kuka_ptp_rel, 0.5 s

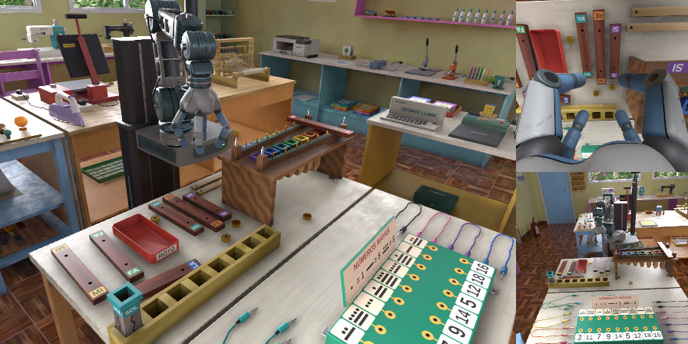R joints 47 -27 -22 129 -1 73 -62, 378 -195 265, 0 1 -100, 74 68 0, 76, tips 0 -47 157, 47 0 157, 0 48 157, -47 0 157. Torso joints 569. Base. Camera 1100 -846 642, -56 71 -44, 77 63 5

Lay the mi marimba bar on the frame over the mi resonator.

PTP_REL {A1 11.00, A2 4.78, A3 16.03, A4 -2.92, A5 -0.17, A6 -13.16, A7 -15.40}
GRIP(75.7)
